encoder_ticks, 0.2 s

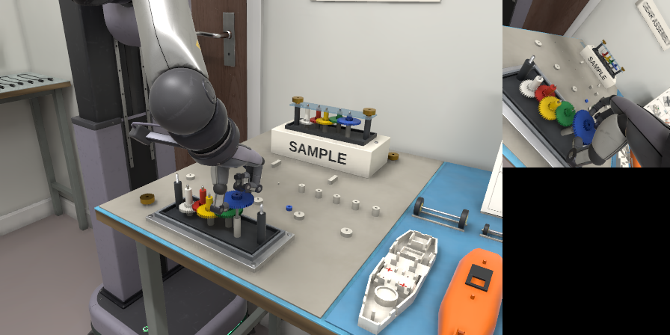R joints 109 18 -15 68 -132 68 36, 504 -260 64, 2 3 -100, -1 100 3, 26, tips 13 13 91, 13 66 91, 6 38 53, -8 36 47. Torso joints 790. Base. Camera 822 -649 342, -55 73 -40, 80 60 0
3291,2255,1878,2820,546,2817,2459,26,13,13,91,13,66,91,6,38,53,-8,36,47,790,0,0,2048

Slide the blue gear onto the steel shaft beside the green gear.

3292,2256,1879,2821,547,2815,2457,11,13,19,90,14,60,90,6,38,53,-8,35,47,790,0,0,2048
